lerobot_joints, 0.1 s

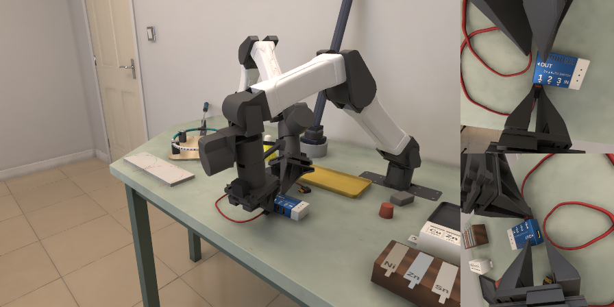R joints 63 29 107 7 103 -110, 364 123 31, 47 43 -77, -7 -85 -52, 27. L joints 20 50 58 81 87 22, 423 142 21, -17 1 -99, -5 100 2, 10. Camera 894 504 367, -65 -67 -35, -71 70 -1
{"right_j1.pos": 63.0, "right_j2.pos": 28.6, "right_j3.pos": 106.9, "right_j4.pos": 6.5, "right_j5.pos": 102.9, "right_j6.pos": -109.6, "right_grip.pos": 36, "left_j1.pos": 19.9, "left_j2.pos": 50.2, "left_j3.pos": 58.0, "left_j4.pos": 81.0, "left_j5.pos": 87.2, "left_j6.pos": 22.4, "left_grip.pos": 13}

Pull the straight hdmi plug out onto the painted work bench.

{"right_j1.pos": 62.8, "right_j2.pos": 28.4, "right_j3.pos": 108.0, "right_j4.pos": 5.3, "right_j5.pos": 103.1, "right_j6.pos": -111.5, "right_grip.pos": 36, "left_j1.pos": 19.8, "left_j2.pos": 50.1, "left_j3.pos": 58.1, "left_j4.pos": 81.0, "left_j5.pos": 87.1, "left_j6.pos": 23.1, "left_grip.pos": 6}
